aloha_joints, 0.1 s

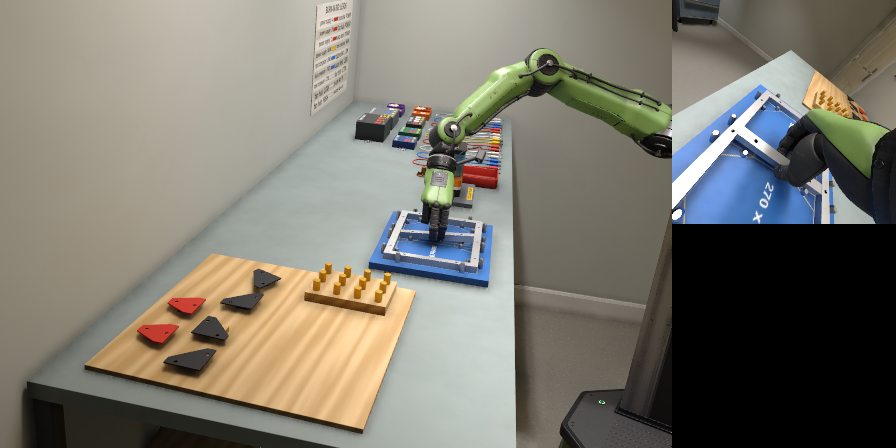R joints -47 126 68 37 109, 551 -505 38, -2 -2 -100, 93 36 -2, 10, tips 14 34 124, 23 58 124, 6 59 124, -10 43 56. Torso joints 562. Base. Camera 1863 74 592, -78 -50 -36, -56 82 7
[-0.826, 2.193, 1.189, 0.638, 1.898, 0.10, 0.014, 0.034, 0.124, 0.023, 0.058, 0.124, 0.006, 0.059, 0.124, -0.010, 0.043, 0.056, 0.562, 0.000, 0.000, 0.000]

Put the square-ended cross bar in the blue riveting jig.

[-0.831, 2.194, 1.185, 0.638, 1.899, 0.00, 0.016, 0.054, 0.117, 0.022, 0.050, 0.121, 0.005, 0.050, 0.121, -0.010, 0.043, 0.055, 0.562, 0.000, 0.000, 0.000]
